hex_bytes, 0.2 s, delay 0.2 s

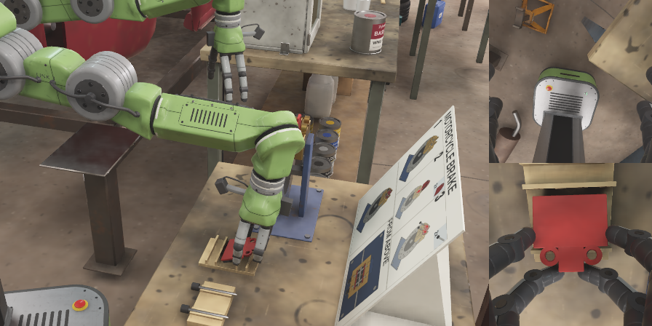R 32 688 835, -14 99 4, 25 0 97, 58, tips 19 -37 146, 18 38 147, -18 14 142, -18 -14 143. L -28 533 1263, 0 100 0, 33 0 -94, 126, tips 18 74 147, 18 -74 147, -18 -74 147, -18 74 147. Base. Camera 1520, 1 51 86, 100 -3 0

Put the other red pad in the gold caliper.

8168037E28157467F9A7B8008317F48007BD7EE8007BA7EC8008477EB800800800800800800000800800800800800800800800800800800800800800800
